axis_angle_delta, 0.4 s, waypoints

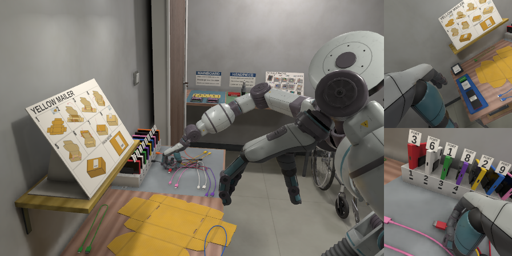R 795 -515 -3, 0 25 -97, 99 -14 -4, 0, tips 25 51 131, 28 64 132, 9 55 81. L 458 449 479, 0 0 -100, -100 0 0, 119, tips 21 14 152, 30 -130 154, 6 -130 154. Base. Camera 566 998 825, 7 -94 -35, -100 -8 2

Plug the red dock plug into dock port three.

right position: 0.4 0.3 2.3; rotation: 0.00 0.00 -1.00 11.7; gripper: 0.0; thumb: 0.1 1.3 -0.7; index: 0.2 -1.1 -0.6; middle: 0.0 0.2 -0.5
left position: 0.0 0.0 0.0
base: 0.0 0.0 0.0
